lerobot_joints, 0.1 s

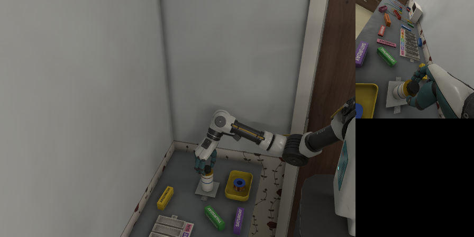R joints 25 23 84 53 -90 -57, 509 -294 926, 1 -2 -100, 51 86 -1, 42, tips 15 18 124, 24 75 125, 7 75 125, -10 40 66, -21 39 60. Torso joints 453. Base. Camera 232 737 1932, 29 -77 -57, -95 -31 -7
{"j1.pos": 24.6, "j2.pos": 22.7, "j3.pos": 84.5, "j4.pos": 52.9, "j5.pos": -89.7, "j6.pos": -56.8, "grip.pos": 44, "thumb_x.pos": 15.1, "thumb_y.pos": 17.7, "thumb_z.pos": 124.2, "index_x.pos": 24.1, "index_y.pos": 75.0, "index_z.pos": 125.2, "middle_x.pos": 6.6, "middle_y.pos": 75.3, "middle_z.pos": 125.0, "ring_x.pos": -9.6, "ring_y.pos": 40.2, "ring_z.pos": 65.6, "little_x.pos": -21.4, "little_y.pos": 38.9, "little_z.pos": 59.5, "t1.pos": 452.6, "forward.pos": 0.0, "left.pos": 0.0, "turn_left.pos": 0.0}

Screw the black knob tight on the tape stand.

{"j1.pos": 31.1, "j2.pos": 22.0, "j3.pos": 75.2, "j4.pos": 56.6, "j5.pos": -98.4, "j6.pos": -72.8, "grip.pos": 44, "thumb_x.pos": 14.4, "thumb_y.pos": 17.5, "thumb_z.pos": 124.2, "index_x.pos": 24.0, "index_y.pos": 74.8, "index_z.pos": 125.2, "middle_x.pos": 6.3, "middle_y.pos": 75.5, "middle_z.pos": 125.0, "ring_x.pos": -9.6, "ring_y.pos": 40.2, "ring_z.pos": 65.7, "little_x.pos": -21.3, "little_y.pos": 38.9, "little_z.pos": 59.7, "t1.pos": 452.6, "forward.pos": 0.0, "left.pos": -0.1, "turn_left.pos": 0.0}
